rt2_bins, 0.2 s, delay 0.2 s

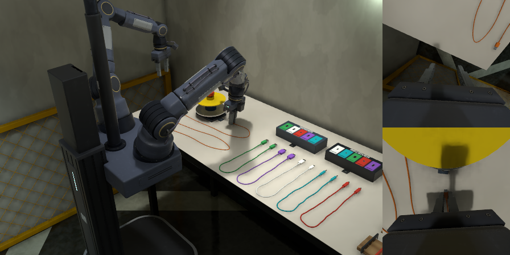R 547 -80 814, -3 14 -99, 98 20 -1, 10. L 472 355 963, 0 0 -100, -94 -34 0, 56. Base. Camera -629 -1297 1777, 52 69 -51, 77 -63 -5

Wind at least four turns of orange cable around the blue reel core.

0 116 133 150 129 127 124 255 128 128 128 128 128 128 126 128 128 128
